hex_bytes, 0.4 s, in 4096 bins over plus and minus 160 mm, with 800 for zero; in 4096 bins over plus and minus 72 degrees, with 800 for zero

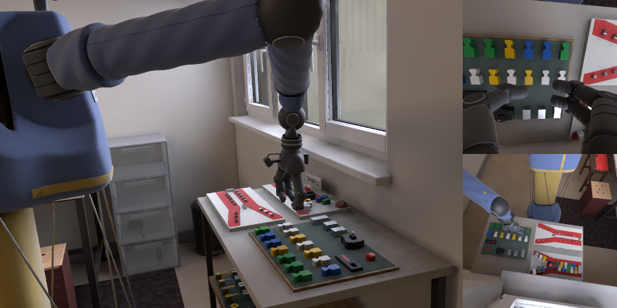R 148 415 1149, -4 100 7, -22 -7 97, 39, tips 0 -32 159, 15 30 160, -15 30 160. Camera 537, -2 21 98, 100 7 0

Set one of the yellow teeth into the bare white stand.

7B07997BE8357F57E8BDD800800800800800800800800800
